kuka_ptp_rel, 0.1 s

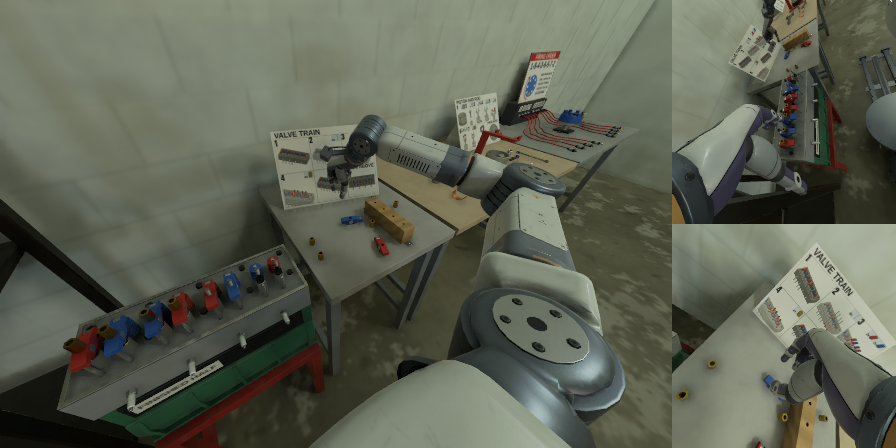R joints 80 76 -70 100 70 -68 34, 573 -443 177, 0 0 -100, 99 -14 0, 20, tips 15 23 124, 15 72 125, 6 44 74, -10 40 66, -22 39 59. L joints 65 63 -20 112 113 -103 -17, 409 285 320, 1 0 -100, -34 94 -1, 96, tips 15 12 123, 21 -106 124, 4 -106 125, -13 -107 122, -28 -104 102. Torso joints 627. Base. Head -40 40. Camera 115 -54 548, 59 -49 -64, -64 -77 0

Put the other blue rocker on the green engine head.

R: PTP_REL {A1 -0.46, A2 -0.06, A3 0.01, A4 -1.93, A5 -1.65, A6 -0.48, A7 2.17}
R: GRIP(20.3)
